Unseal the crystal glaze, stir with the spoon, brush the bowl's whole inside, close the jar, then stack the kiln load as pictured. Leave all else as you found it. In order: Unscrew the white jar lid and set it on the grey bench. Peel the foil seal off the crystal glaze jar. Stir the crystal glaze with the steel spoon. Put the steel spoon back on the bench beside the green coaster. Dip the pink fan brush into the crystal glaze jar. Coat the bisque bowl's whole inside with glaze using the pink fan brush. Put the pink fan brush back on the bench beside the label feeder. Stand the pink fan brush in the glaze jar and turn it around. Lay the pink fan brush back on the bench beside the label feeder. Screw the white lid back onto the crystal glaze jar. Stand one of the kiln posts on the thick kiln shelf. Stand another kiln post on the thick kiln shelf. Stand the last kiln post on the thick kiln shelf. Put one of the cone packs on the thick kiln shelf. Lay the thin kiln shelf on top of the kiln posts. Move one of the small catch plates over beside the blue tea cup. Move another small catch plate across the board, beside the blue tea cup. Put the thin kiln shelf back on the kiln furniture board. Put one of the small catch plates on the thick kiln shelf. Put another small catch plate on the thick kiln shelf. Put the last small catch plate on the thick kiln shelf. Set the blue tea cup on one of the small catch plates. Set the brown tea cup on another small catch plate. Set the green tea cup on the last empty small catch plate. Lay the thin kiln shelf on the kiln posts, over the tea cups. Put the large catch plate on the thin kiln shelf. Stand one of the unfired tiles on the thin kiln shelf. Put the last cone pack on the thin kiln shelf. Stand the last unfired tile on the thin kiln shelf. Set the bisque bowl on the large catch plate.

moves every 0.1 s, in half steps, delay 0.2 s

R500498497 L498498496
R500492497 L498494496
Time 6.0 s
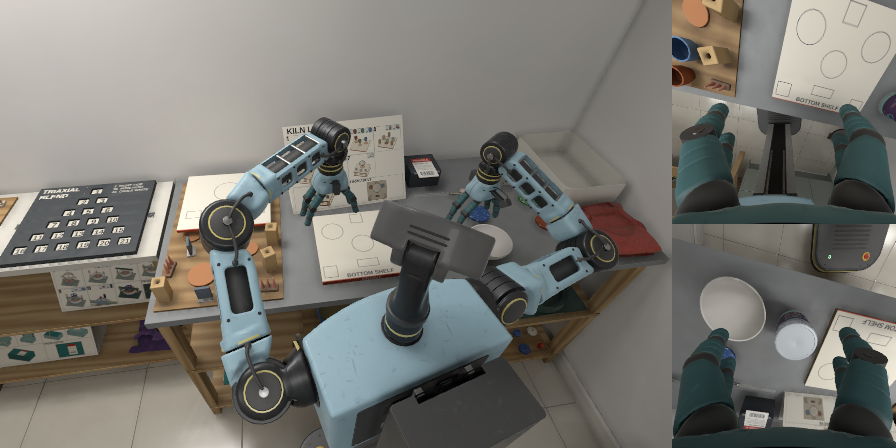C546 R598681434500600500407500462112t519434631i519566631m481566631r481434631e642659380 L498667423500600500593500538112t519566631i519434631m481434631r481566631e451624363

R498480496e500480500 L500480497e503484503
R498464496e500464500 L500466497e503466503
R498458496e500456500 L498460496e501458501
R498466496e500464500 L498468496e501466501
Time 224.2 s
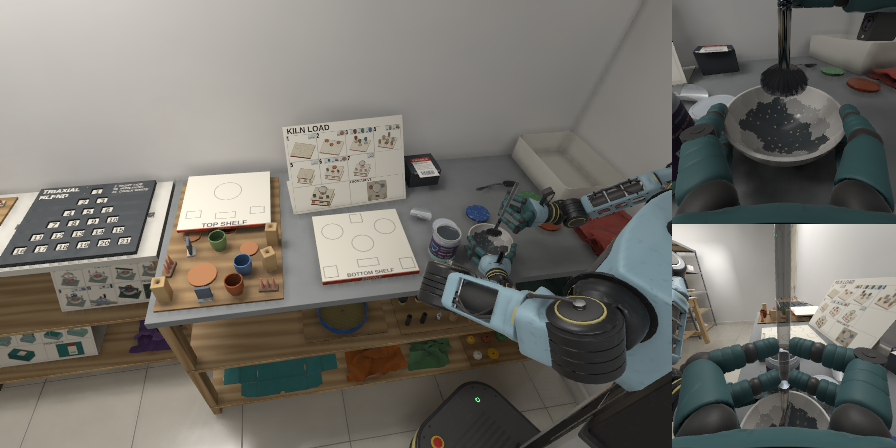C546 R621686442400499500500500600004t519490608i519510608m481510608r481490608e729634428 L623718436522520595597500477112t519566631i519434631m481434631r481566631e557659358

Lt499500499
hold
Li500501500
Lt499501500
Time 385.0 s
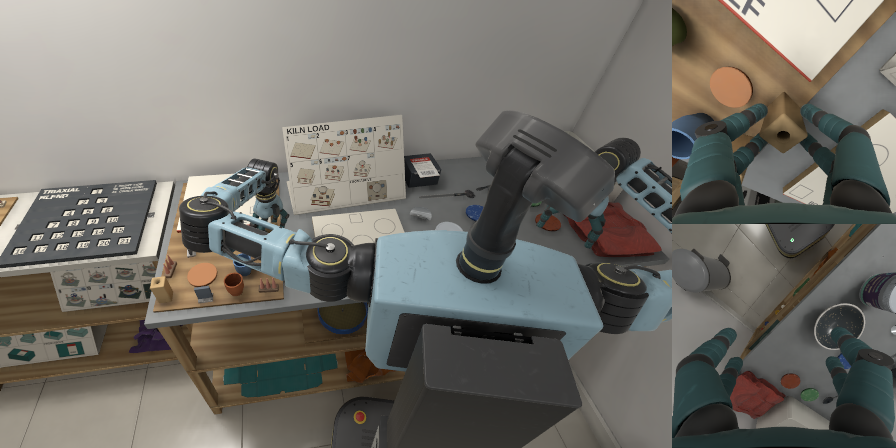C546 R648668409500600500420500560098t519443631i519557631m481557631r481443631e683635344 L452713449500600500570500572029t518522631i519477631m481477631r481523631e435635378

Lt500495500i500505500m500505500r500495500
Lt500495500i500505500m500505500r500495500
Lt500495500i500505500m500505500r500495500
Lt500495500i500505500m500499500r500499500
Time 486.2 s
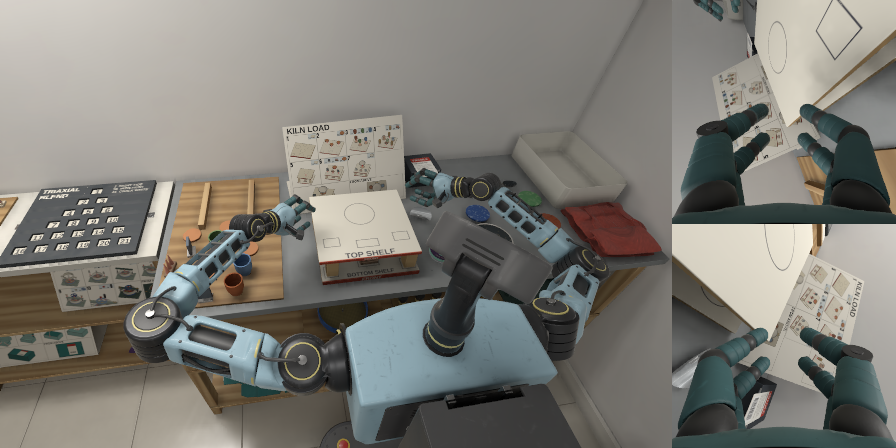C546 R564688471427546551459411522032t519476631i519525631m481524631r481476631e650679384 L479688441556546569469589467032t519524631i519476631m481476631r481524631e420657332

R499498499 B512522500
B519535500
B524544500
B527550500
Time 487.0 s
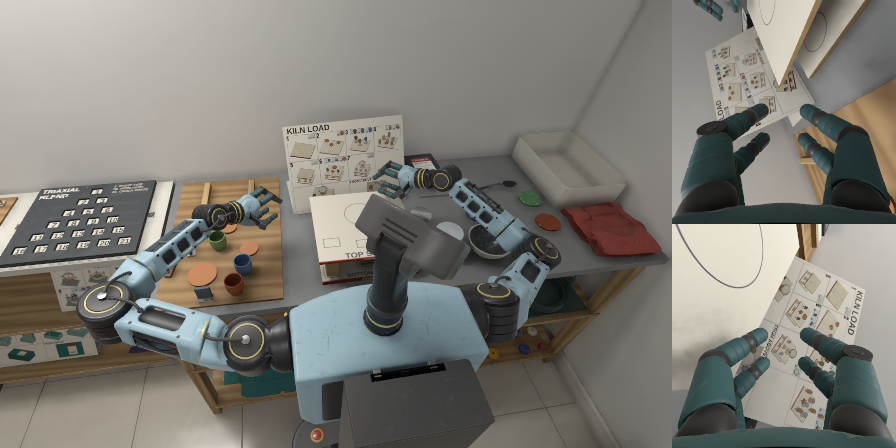C546 R531688483427546551459412522032t519476631i519525631m481524631r481476631e617679395 L446689453556546569469589467032t519524631i519476631m481476631r481524631e387657343

B513523500
B506510500
hold
hold
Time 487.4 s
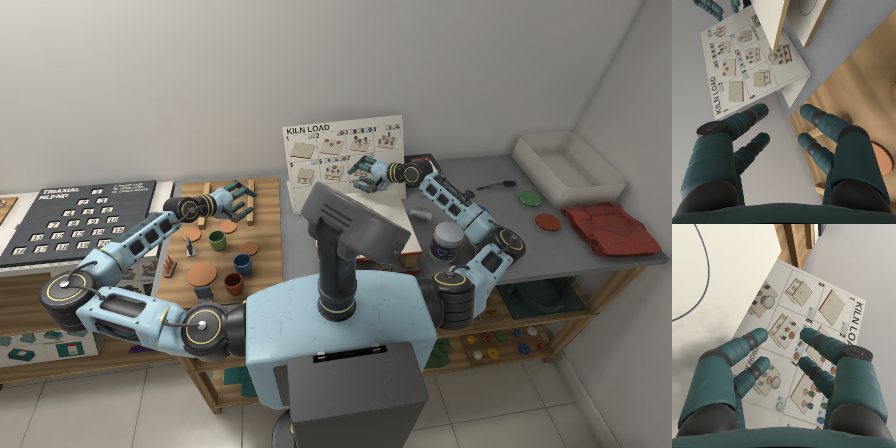C546 R519688487428547551459412522032t519476631i519525631m481524631r481476631e606679399 L434689457556546569469589467032t519524631i519476631m481476631r481524631e375657348

hold
hold
hold
L500500497
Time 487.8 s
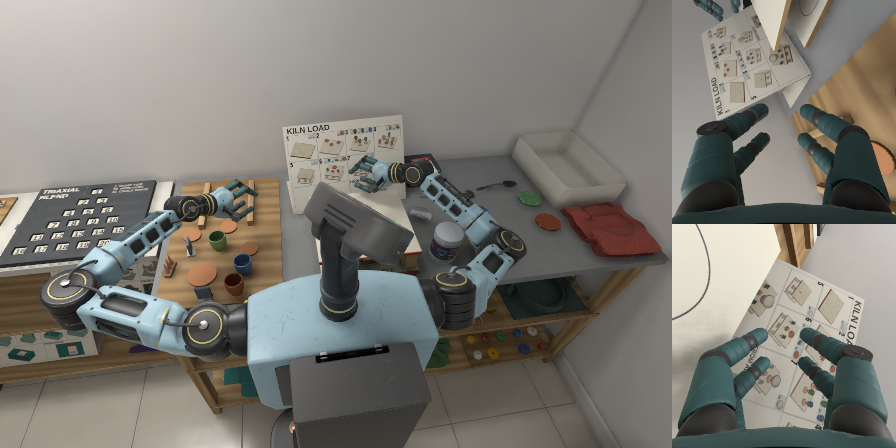C546 R520688486427546551459411522032t519476631i519525631m481524631r481476631e606679399 L436688456556546569468589467032t519524631i519476631m481476631r481524631e375657348

hold
hold
hold
hold
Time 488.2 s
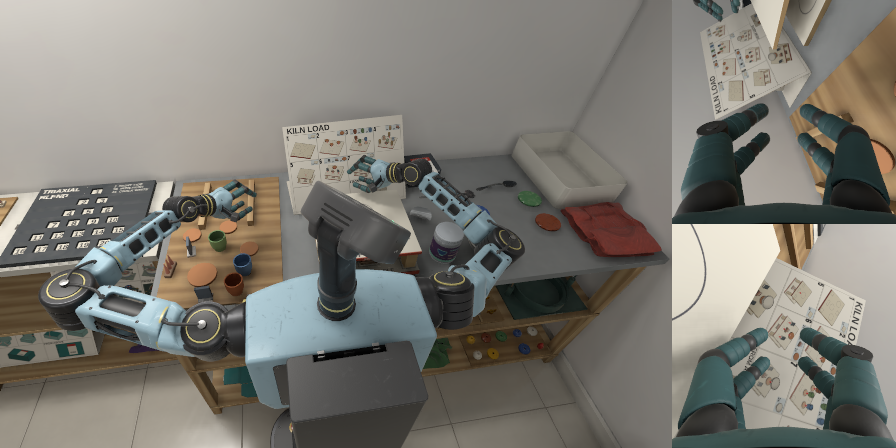C546 R520688487427546551459411522032t519476631i519525631m481524631r481476631e606679399 L435689456556546569469589467032t519524631i519476631m481476631r481524631e375657347

hold
L483514507488514522500t500508500i500491500m500492500r500508500
L468530514475528542500t500513500i500487500m500487500r500513500
L459540519465538557500
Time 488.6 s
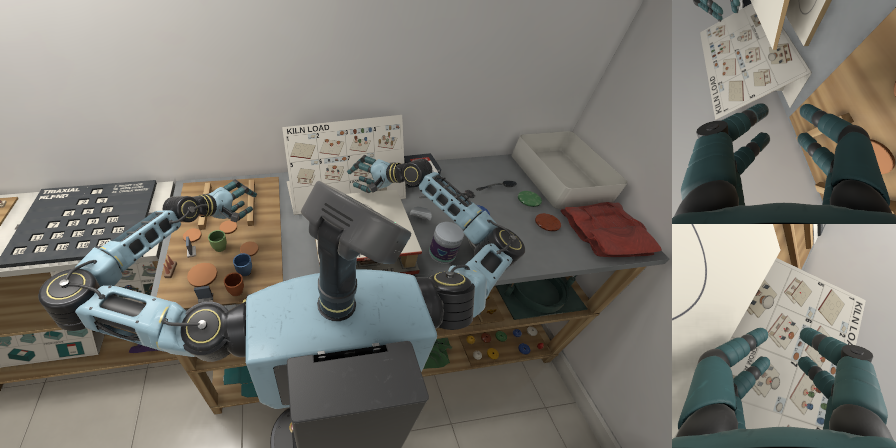C546 R520688487427546551459411522032t519476631i519525631m481524631r481476631e606679399 L435689456556546569468589466032t518524631i519476631m481476631r481524631e375657348

L456540519462540560500
L456540519464540561500
L456542519464540561500
L457542521464538564500
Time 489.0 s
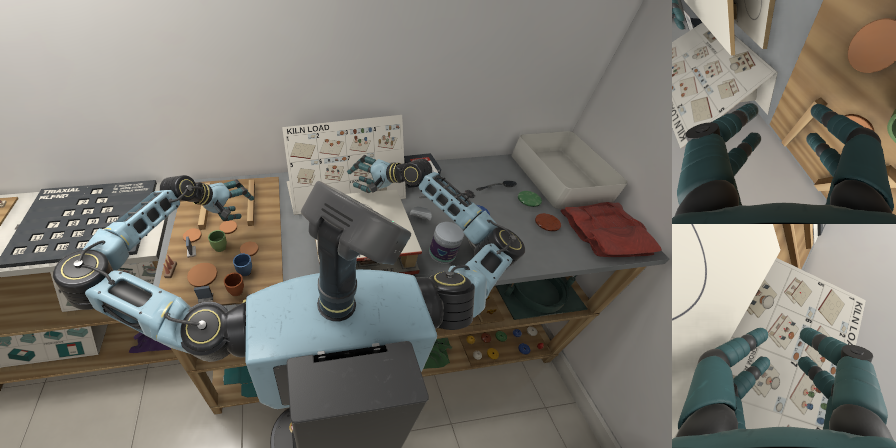C546 R520688487427546551459412522032t519476631i519525631m481524631r481476631e606679399 L426698460546579540429560463057t518537631i519464631m481464631r481536631e381652363

L457544521464538564500
L457544521464538564500
L460542521465538560500
L472528513475526542500
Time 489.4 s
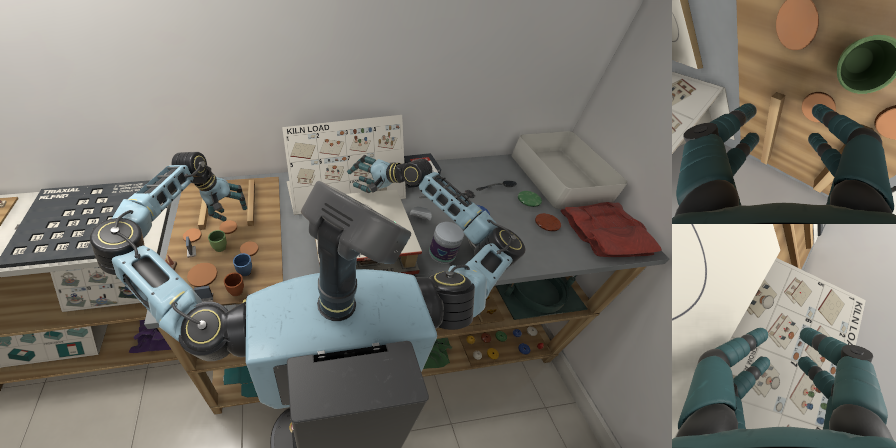C546 R520688487427546551459411522032t519476631i519525631m481524631r481476631e606679399 L417707463518598512405521475057t518537631i519463631m481463631r481537631e395649381

hold
hold
hold
hold
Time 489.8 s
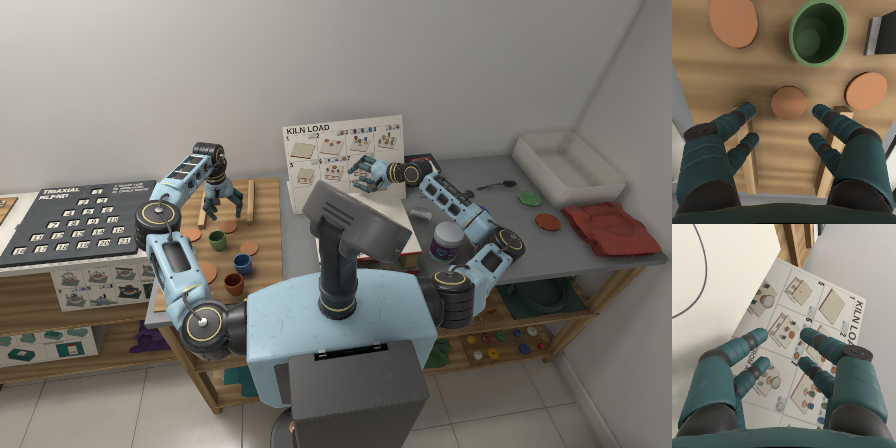C546 R520688487427546551459411522032t519476631i519525631m481524631r481476631e606679399 L414710465501600500401501485057t518537631i519463631m481463631r481537631e404649389

hold
hold
hold
hold
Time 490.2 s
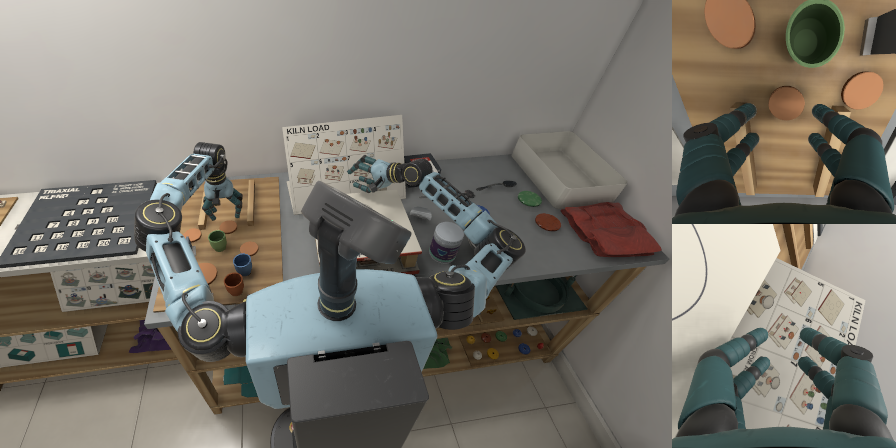C546 R520688487427546551459411522032t519476631i519525631m481524631r481476631e606679399 L414710465501600500401500485057t518537631i519463631m481463631r481537631e404649389

hold
hold
hold
hold
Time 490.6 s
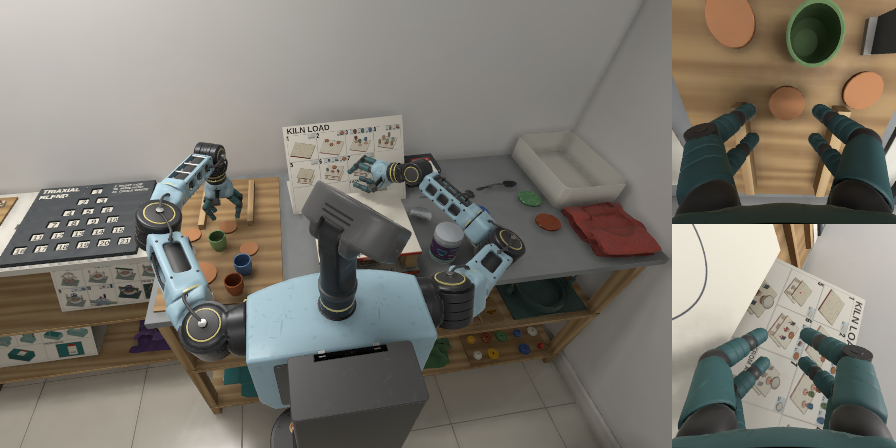C546 R520688487427546551459411522032t519476631i519525631m481524631r481476631e606679399 L414710465501600500401500485057t518537631i519463631m481463631r481537631e404649389

hold
L500502497
L498522496
L497546495
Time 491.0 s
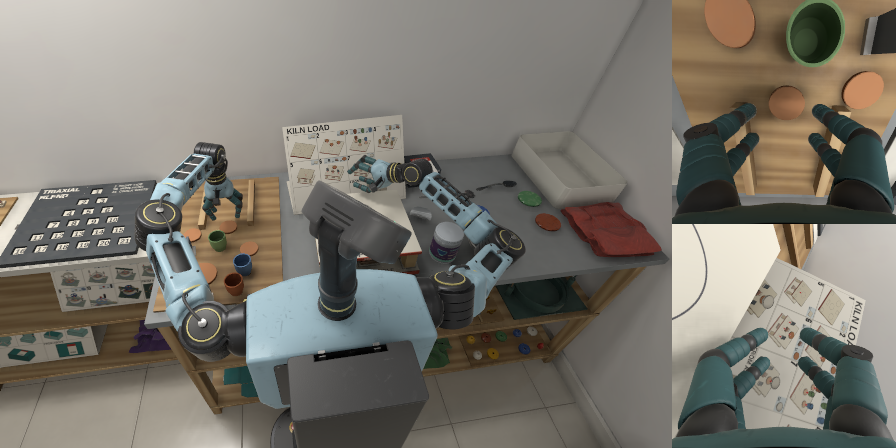C546 R520688487427546551459411522032t519476631i519525631m481524631r481476631e606679399 L414710465501600500401501485057t518537631i519463631m481463631r481537631e404649389

L494562495
L494564495
L496554496
L498542496501500501500
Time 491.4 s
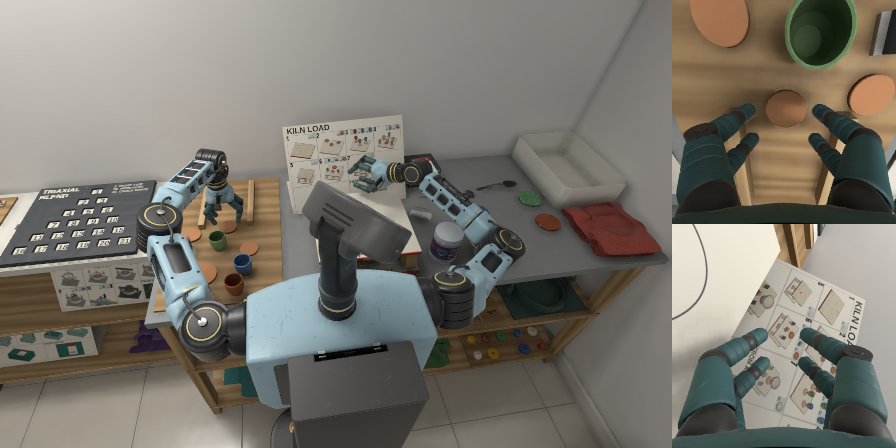C546 R520688487427546551459411522032t519476631i519525631m481524631r481476631e606679399 L413719465501600500401500485057t518537631i519463631m481463631r481537631e403653389

hold
L500510497
L500502497
hold
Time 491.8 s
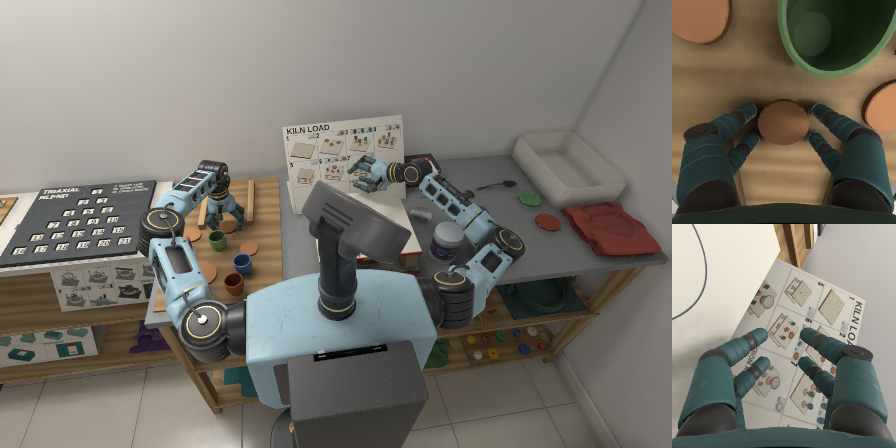C546 R520688487427546551459411522032t519476631i519525631m481524631r481476631e606679399 L413725465500600500401500485057t518537631i519463631m481463631r481537631e403656389

hold
Lt500495500i500505500m500505500r500495500
hold
Lm500505500
